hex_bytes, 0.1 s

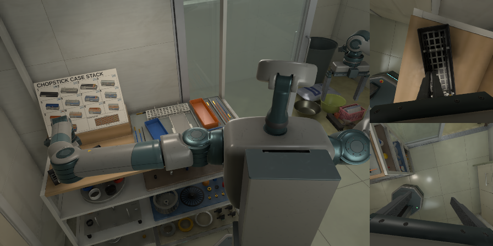R 648 672 988, 0 100 0, 100 0 -8, 128. L -589 922 891, -1 100 0, -64 0 77, 7. Base. Camera 951, -4 61 79, 100 7 0

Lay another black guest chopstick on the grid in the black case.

8008008008008008000007FF8007B7800800800EF2800800800
